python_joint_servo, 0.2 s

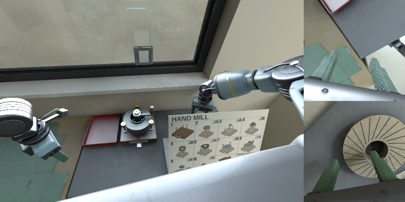R joints 107 41 -142 73 -66 48 -128, 503 -399 849, -2 0 -100, -53 -85 1, 60. L joints 128 56 -132 128 91 -67 13, 346 272 1001, 1 0 -100, -80 -61 -1, 60. Torso joints 507. Base. Head -12 45. Camera 106 -17 1435, 69 -15 -71, -21 -98 0
right.servo_j([1.861, 0.710, -2.477, 1.277, -1.151, 0.842, -2.226])
right.gripper.move(0.060)
left.servo_j([2.241, 0.984, -2.301, 2.238, 1.591, -1.168, 0.232])
left.gripper.move(0.060)
torso.move(0.507)
base.move(0.000, 0.000, 0.000)
head.move(-0.210, 0.784)

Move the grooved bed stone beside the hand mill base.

right.servo_j([1.787, 0.724, -2.399, 1.245, -1.213, 0.852, -2.214])
left.servo_j([2.244, 0.986, -2.300, 2.240, 1.591, -1.170, 0.232])
head.move(-0.208, 0.785)
